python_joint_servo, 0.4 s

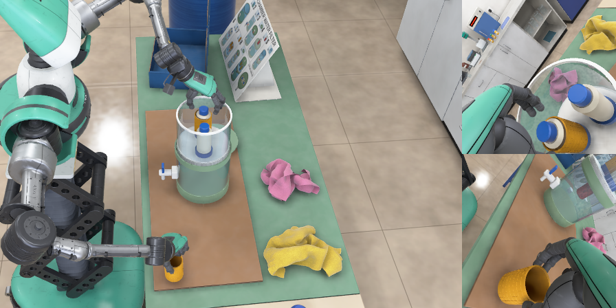R joints 94 93 -125 110 121 -38 -94, 348 -350 91, 20 -5 -98, 19 98 -1, 48, tips 15 15 124, 24 78 125, 6 78 125, -10 41 61, -21 40 56. L joints 115 35 -104 118 67 -76 72, 460 44 329, 3 16 -99, -98 21 0, 60, tips 15 -9 124, 24 -84 126, 6 -84 125, -10 -40 61, -22 -40 56. Torso joints 319. Base. Camera 347 -1291 1536, 11 68 -72, 99 -10 5
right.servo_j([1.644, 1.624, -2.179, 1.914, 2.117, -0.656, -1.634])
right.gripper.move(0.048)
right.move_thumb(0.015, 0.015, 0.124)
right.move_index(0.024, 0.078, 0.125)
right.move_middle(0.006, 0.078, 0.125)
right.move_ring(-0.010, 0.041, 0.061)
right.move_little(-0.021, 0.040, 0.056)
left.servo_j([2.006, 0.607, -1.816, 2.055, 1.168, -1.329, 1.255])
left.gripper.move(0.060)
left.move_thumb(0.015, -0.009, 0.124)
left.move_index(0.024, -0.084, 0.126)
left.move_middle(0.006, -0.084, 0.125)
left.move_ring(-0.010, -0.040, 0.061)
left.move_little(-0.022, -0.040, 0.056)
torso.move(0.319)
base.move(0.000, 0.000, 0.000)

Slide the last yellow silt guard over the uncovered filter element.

right.servo_j([1.663, 1.723, -2.032, 2.120, 1.801, -0.656, -1.095])
right.gripper.move(0.033)
right.move_thumb(0.015, 0.023, 0.123)
right.move_index(0.023, 0.074, 0.124)
right.move_middle(0.006, 0.074, 0.125)
right.move_ring(-0.010, 0.042, 0.057)
right.move_little(-0.021, 0.041, 0.052)
left.servo_j([2.025, 0.802, -1.781, 2.000, 1.281, -1.218, 0.918])
left.move_thumb(0.015, -0.010, 0.124)
left.move_ring(-0.010, -0.039, 0.064)
left.move_little(-0.022, -0.040, 0.059)
torso.move(0.320)
